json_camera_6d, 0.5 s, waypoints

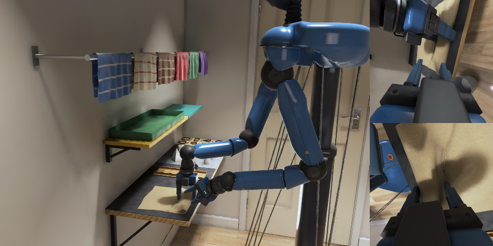R 8 357 1565, -2 98 20, -96 -8 26, 65. L 27 322 1454, -66 40 63, 54 84 3, 45. Base. Camera 1468, 2 -98 -22
{"right": {"position": [0.008, 0.357, 1.565], "rotation": [-0.268, 0.190, -0.944, -0.963, -0.075, 0.259], "gripper": 0.065}, "left": {"position": [0.027, 0.322, 1.454], "rotation": [0.520, -0.364, 0.773, 0.538, 0.842, 0.035], "gripper": 0.045}, "base": [0.000, 0.000, 0.000]}

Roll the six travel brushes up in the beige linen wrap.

{"right": {"position": [0.008, 0.357, 1.565], "rotation": [-0.268, 0.190, -0.945, -0.963, -0.075, 0.259], "gripper": 0.050}, "left": {"position": [0.027, 0.322, 1.454], "rotation": [0.520, -0.364, 0.773, 0.539, 0.842, 0.035], "gripper": 0.045}, "base": [0.000, 0.000, 0.000]}
